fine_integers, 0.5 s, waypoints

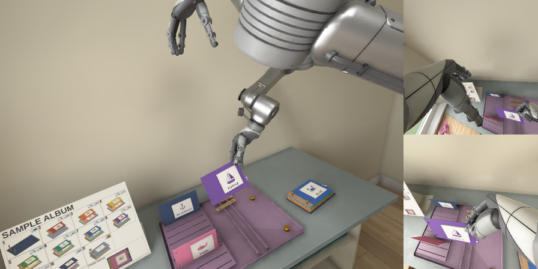R 652 2 278, 12 65 -75, 69 -60 -42, 0, tips 18 44 134, 25 57 135, 6 58 135, -11 53 131. L 691 75 706, 0 0 -100, -100 0 0, 104, tips 9 10 133, 25 -112 135, 6 -113 135, -11 -113 131. Base. Camera 379 609 690, 51 -77 -38, -86 -48 -18
65162,190,27818,-23150,-8705,-4807,0,1758,4448,13365,2516,5727,13548,606,5773,13523,-1133,5274,13108,69080,7475,70593,22209,-22207,-24,10370,876,995,13308,2488,-11244,13485,650,-11258,13531,-1132,-11324,13128,0,0,0

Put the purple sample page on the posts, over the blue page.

52691,-14093,21068,-20448,-5000,26,0,1758,6148,12664,2292,4688,13133,568,5141,13233,-1134,5274,13110,69115,7373,70586,22215,-22210,-21,10370,876,995,13308,2488,-11244,13485,650,-11258,13531,-1132,-11324,13128,1,-6,-4
